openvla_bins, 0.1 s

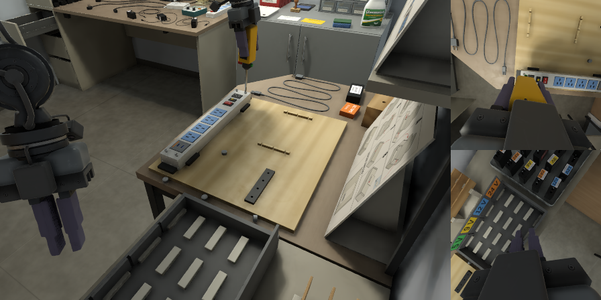R -208 118 393, 13 96 25, -97 18 -18, 14. L 72 -306 906, 19 83 52, -57 53 -63, 46. Base. Camera 531, -3 -78 -63

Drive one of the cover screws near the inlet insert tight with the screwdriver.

128 128 128 128 128 128 39 128 128 128 128 128 128 98 128 128 128
